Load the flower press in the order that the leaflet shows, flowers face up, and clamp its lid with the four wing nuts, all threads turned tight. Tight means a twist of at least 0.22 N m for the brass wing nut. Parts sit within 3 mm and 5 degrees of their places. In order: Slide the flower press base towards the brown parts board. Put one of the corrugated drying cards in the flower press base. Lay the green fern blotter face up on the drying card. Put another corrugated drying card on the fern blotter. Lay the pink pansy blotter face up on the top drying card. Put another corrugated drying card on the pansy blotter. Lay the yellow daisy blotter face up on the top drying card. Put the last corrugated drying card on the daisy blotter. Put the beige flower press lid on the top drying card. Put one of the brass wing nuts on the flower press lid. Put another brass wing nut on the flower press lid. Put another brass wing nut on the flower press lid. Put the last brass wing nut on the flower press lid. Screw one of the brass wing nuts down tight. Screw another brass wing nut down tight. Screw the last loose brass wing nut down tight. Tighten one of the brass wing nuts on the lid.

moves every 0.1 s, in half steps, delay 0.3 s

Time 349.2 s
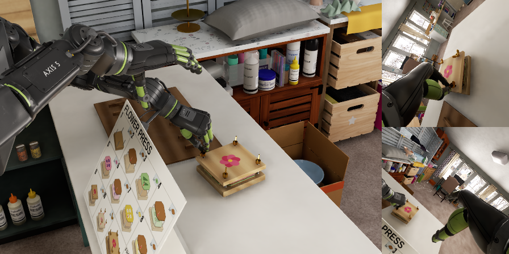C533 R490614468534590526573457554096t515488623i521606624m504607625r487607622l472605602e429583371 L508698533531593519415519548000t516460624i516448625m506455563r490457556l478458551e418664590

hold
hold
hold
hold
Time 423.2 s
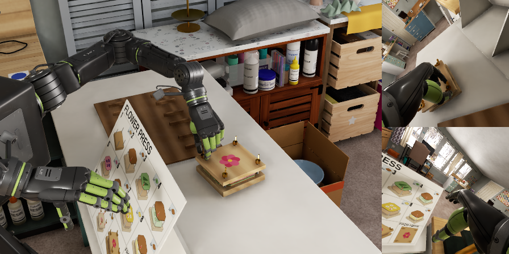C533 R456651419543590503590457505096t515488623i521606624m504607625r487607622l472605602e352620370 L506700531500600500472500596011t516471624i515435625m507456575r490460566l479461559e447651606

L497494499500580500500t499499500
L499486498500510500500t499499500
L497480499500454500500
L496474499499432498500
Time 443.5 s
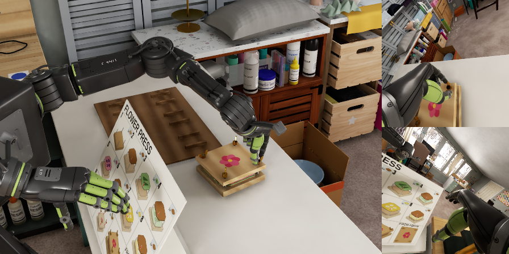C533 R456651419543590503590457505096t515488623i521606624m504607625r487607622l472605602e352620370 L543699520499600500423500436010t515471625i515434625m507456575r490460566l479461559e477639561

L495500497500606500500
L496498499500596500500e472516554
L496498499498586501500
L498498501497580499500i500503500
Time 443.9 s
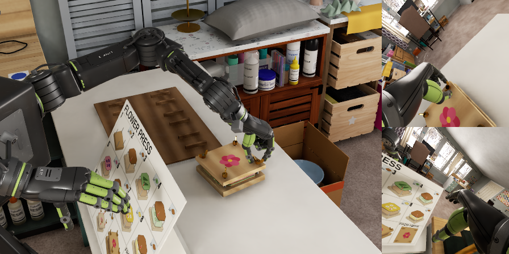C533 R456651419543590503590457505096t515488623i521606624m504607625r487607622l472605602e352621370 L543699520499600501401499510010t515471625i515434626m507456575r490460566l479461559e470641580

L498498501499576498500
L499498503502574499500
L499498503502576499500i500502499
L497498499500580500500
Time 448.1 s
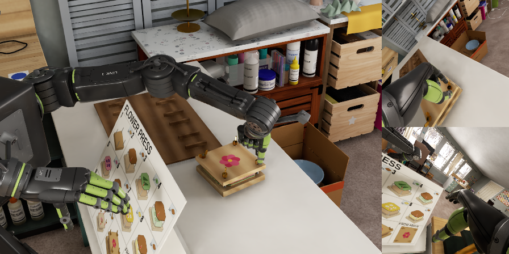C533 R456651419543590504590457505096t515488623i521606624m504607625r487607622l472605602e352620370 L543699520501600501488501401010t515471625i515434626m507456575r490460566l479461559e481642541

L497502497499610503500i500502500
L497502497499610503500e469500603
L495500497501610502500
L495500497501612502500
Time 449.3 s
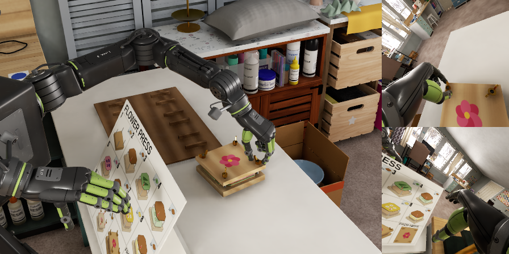C533 R456651419543590503590457505096t515488623i521606624m504607625r487607622l472605602e352620370 L543699520500600500420500560010t515471625i515436625m507456575r490460566l479461559e467645586

L496498501500584500500
L496498501501584502500t499500499
L498496501503584501500
L497494499502552499500i500502500
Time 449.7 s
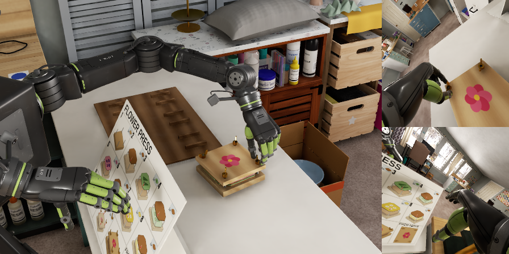C533 R456651419543590503590457505096t515488623i521606624m504607625r487607622l472605602e352620370 L543699520500600500474500597010t515471625i515436625m507456575r490460566l479461559e471649580

L497490499499488498500
L496484501499438498500
L494480502499420498500i500499500e464480574
L496480499497420499500i500498500e465472558
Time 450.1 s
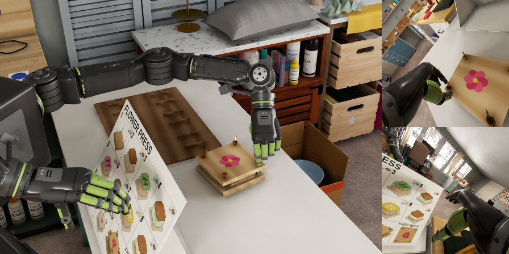C533 R456651419543590503590457505096t515488623i521606624m504607625r487607622l472605602e352620370 L543699520500600500490500599010t515472624i515437625m507456575r490460566l479461559e475651572

L499482496497420499500
L499488496497422499500
L499494496497422499500
L497496499498422501500
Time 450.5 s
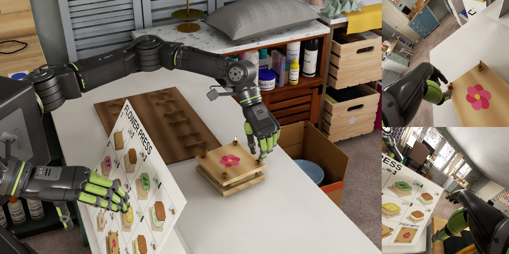C533 R456651419543590503590457505096t515488623i521606624m504607625r487607622l472605602e352620370 L542695520501600501441500581010t515471624i515436625m507456575r490460566l479461559e468646584

L497496497498420501500e506474485
L497496497500416500500
L499496498500408500500e523472454
L500496500500398500500
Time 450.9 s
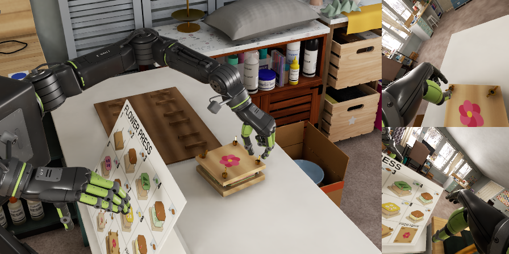C533 R456651419543590503590457505096t515488623i521606624m504607625r487607622l472605602e352620370 L542695520500600500404500528010t515471624i515436625m507456575r490460566l479461559e467642585

L503496501499390498500e536476418
L500496500499386498500
L500496500502386499500
L498496501500386500500e533504385
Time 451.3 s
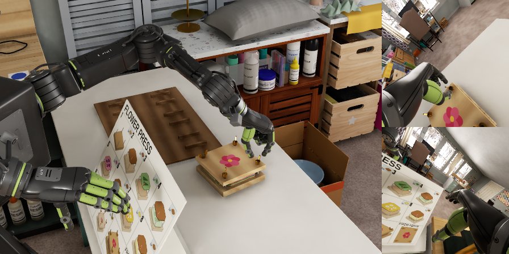C533 R456651419543590503590457505096t515488623i521606624m504607625r487607622l472605602e352620370 L543695520501600499407500464010t515471624i515436625m507456575r490460566l479461559e473637573

L498496501500392500500
L496496501500404500500
L496498501498414501500
L496498501498442501500
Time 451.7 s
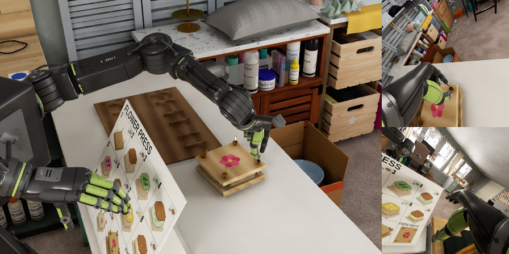C533 R456651419543590503590457505096t515488623i521606624m504607625r487607622l472605602e352620371 L543694520502600500472501404010t515471624i515436625m507456575r490460566l479461559e479637551

L496498499500476500500
hold
hold
hold
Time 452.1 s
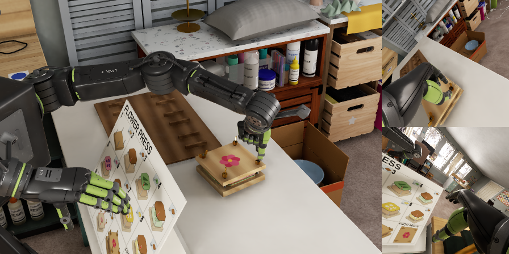C533 R456651419543590503590457505096t515488623i521606624m504607625r487607622l472605602e352620370 L543695520501600500506500400010t515471624i515436625m507456575r490460566l479461559e481641538

hold
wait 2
L498516501501500502500
L498530501499506503500
L500524500499534503500e499494534
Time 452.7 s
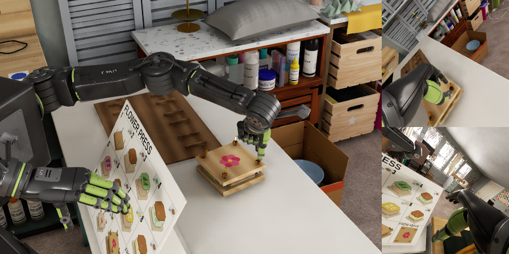C533 R456651419543590503590457505096t515488623i521606624m504607625r487607622l472605602e352620370 L543695520501600500506500400010t515471624i515436625m507456575r490460566l479461559e481642537

L498510501501566502500e494472570
L496502501500588500500
L498502501498602501500
L497502499499608503500
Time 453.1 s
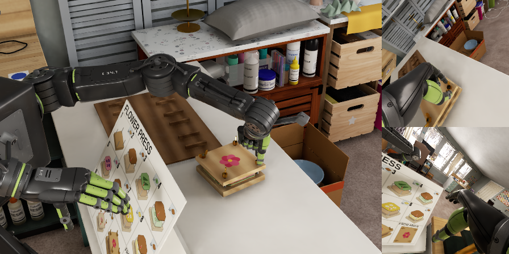C533 R456651419543590503590457505096t515488623i521606624m504607625r487607622l472605602e352620370 L543699519500600500489500401011t515471624i515434625m507456575r490460566l479461559e480640544

L497500497499610503500e469492601
L495500497498612501500t501498500i501503500m500500499
L495500497498612501500t501493498i501508498m500500497r500499498l500500498
L496500499498606501500t501488497i502513496r500500497
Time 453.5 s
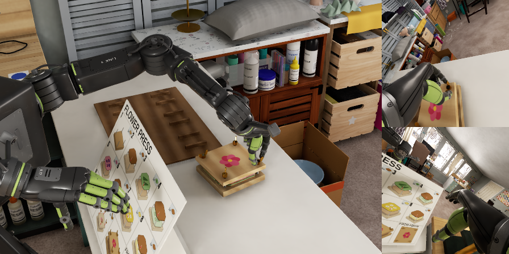C533 R456651419543590503590457505096t515488623i521606624m504607625r487607622l472605602e352620370 L543700520499600500424500436011t515471624i515434625m507456575r490460566l479461559e476637567

L496500499500596500500t500502501i500501500m500500501r500500501l500500501e472516554
L497498499499586498500t499506502i499497501
L498496501497580499500t499508502i499495501
L498498501498576501500i500497501
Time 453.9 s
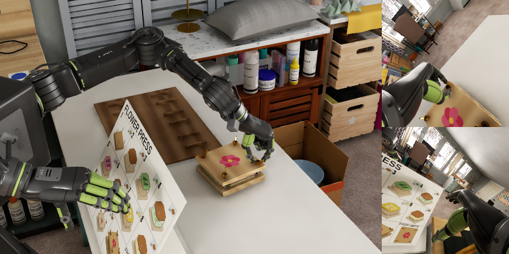C533 R456651419543590503590457505096t515488623i521606624m504607625r487607622l472605602e352620370 L543700520499600501402499518001t516465623i516439624m507456573r491460564l479461558e469641583

L498498501500574500500t500501500
L498498501502576499500e511530488
L499496503502580499500i500501500e521544474
L499498503500584500500
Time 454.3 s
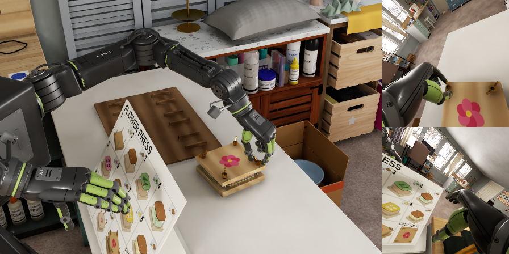C533 R456651419543590503590457505096t515488623i521606624m504607625r487607622l472605602e352620370 L543700520499600500428500569012t516472625i515433626m507456575r490460566l479461560e468645585

L498498501500582500500t498499500i500502499
L498496501502582499500
L498496501502562499500i500503499
L497492499500502500500t498499500
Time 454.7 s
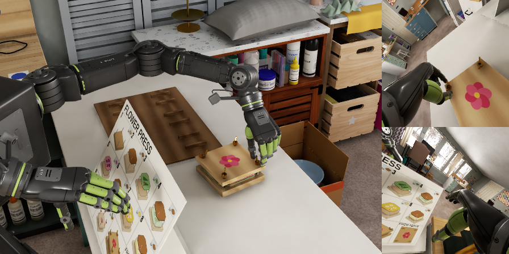C533 R456651419543590503590457505096t515488623i521606624m504607625r487607622l472605602e352620370 L543700520500600500479500598012t516472625i515433626m507456575r490460566l479461560e473652576

L496486499500446500500e472488562
L494480502499422498500t498498499e465476577
L496480499499418498500t500499499i500499500e466472562
L497482497499418498500t501500500
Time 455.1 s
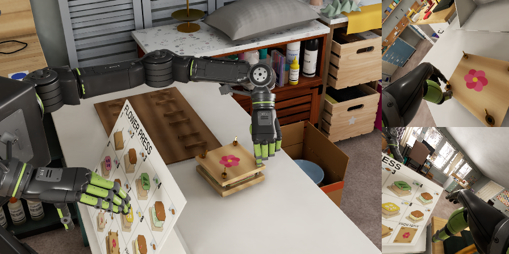C533 R456651419543590503590457505096t515488623i521606624m504607625r487607622l472605602e352620370 L543699520500600500486500599010t514471625i515436625m507456575r490460566l479461560e474652575

L499486496497420499500
L499492496498420501500
L497496497498420501500
L497496497499418498500e503474490
